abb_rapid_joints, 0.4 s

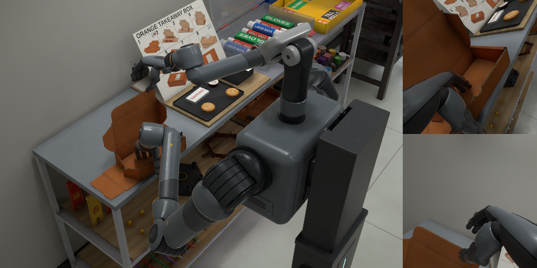R joints 63 62 -62 117 30 -60 90, 650 -70 1074, 35 28 -89, 94 -6 34, 45, tips 17 16 123, 26 77 125, 6 78 124, -15 77 121. L joints 26 20 -41 103 20 -78 26, 550 18 824, -9 3 -100, -89 45 9, 91, tips 17 7 123, 28 -100 125, 6 -101 125, -17 -100 121. Torso joints 637. Base. Camera -379 865 2002, 49 -59 -65, -78 -62 -2
T_ROB_R: MoveAbsJ [63.3,62.0,-62.2,117.3,29.6,-59.7,89.8], vmax, fine, tool0;
T_ROB_R: g_MoveTo 45.1;
T_ROB_R: Set_thumb [16.7,15.9,123.5];
T_ROB_R: Set_index [26.3,77.4,124.9];
T_ROB_R: Set_middle [5.6,77.6,124.3];
T_ROB_R: Set_ring [-15.3,77.3,121.0];
T_ROB_L: MoveAbsJ [25.6,20.0,-41.0,103.2,20.0,-77.6,26.0], vmax, fine, tool0;
T_ROB_L: g_MoveTo 90.6;
T_ROB_L: Set_thumb [16.8,6.6,123.4];
T_ROB_L: Set_index [28.5,-100.1,124.8];
T_ROB_L: Set_middle [5.6,-101.1,124.6];
T_ROB_L: Set_ring [-17.3,-99.8,120.9];
Set_torso [637.2];
Set_base [0.0,0.0,0.0];

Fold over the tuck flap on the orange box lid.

T_ROB_R: MoveAbsJ [60.8,61.0,-65.0,115.7,23.9,-57.0,92.4], vmax, fine, tool0;
T_ROB_R: g_MoveTo 33.1;
T_ROB_R: Set_thumb [16.7,20.9,123.5];
T_ROB_R: Set_index [25.1,69.3,124.9];
T_ROB_R: Set_middle [5.6,71.2,124.3];
T_ROB_R: Set_ring [-15.1,70.5,121.1];
T_ROB_L: MoveAbsJ [26.2,19.6,-41.2,101.1,21.8,-78.5,25.5], vmax, fine, tool0;
T_ROB_L: g_MoveTo 89.6;
T_ROB_L: Set_thumb [16.9,6.7,123.3];
T_ROB_L: Set_index [28.7,-100.0,124.8];
T_ROB_L: Set_middle [5.6,-98.2,126.6];
T_ROB_L: Set_ring [-17.1,-99.3,121.4];
